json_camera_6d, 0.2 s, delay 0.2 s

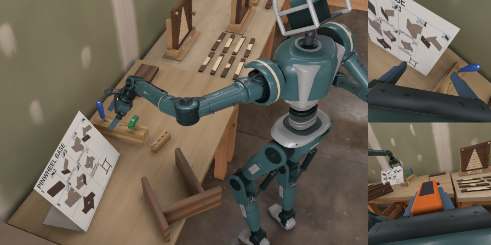R 571 -231 1998, -99 -8 12, 14 -70 70, 42. L -314 -21 1695, -56 65 51, -15 -69 71, 110. Base. Camera 2240, -2 -71 -71
{"right": {"position": [0.571, -0.231, 1.998], "rotation": [-0.028, -0.708, -0.706, 0.137, -0.702, 0.699], "gripper": 0.042}, "left": {"position": [-0.314, -0.021, 1.695], "rotation": [-0.815, -0.320, -0.484, -0.153, -0.686, 0.711], "gripper": 0.110}, "base": [0.000, 0.000, 0.000]}

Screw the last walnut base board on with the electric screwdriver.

{"right": {"position": [0.570, -0.231, 1.997], "rotation": [-0.027, -0.707, -0.707, 0.137, -0.703, 0.698], "gripper": 0.032}, "left": {"position": [-0.315, -0.019, 1.694], "rotation": [-0.815, -0.318, -0.484, -0.151, -0.689, 0.709], "gripper": 0.110}, "base": [0.013, -0.007, -0.057]}
